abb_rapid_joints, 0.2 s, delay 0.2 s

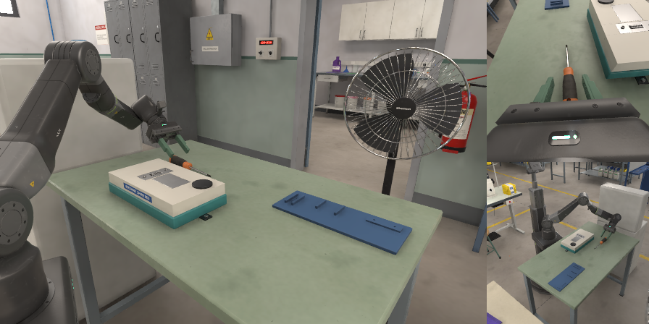R joints -54 61 55 -41 102 -46, 544 344 54, 23 -79 -57, -96 -28 0, 55. Torso joints 319. Base. Camera 200 -625 371, 50 80 -33, 85 -53 1
MoveAbsJ [-54.3,61.4,54.9,-41.1,101.7,-46.0], vmax, fine, tool0;
g_MoveTo 55.5;
Set_torso [318.6];
Set_base [0.0,0.0,0.0];

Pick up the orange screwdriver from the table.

MoveAbsJ [-53.7,62.2,58.0,-41.0,97.8,-44.1], vmax, fine, tool0;
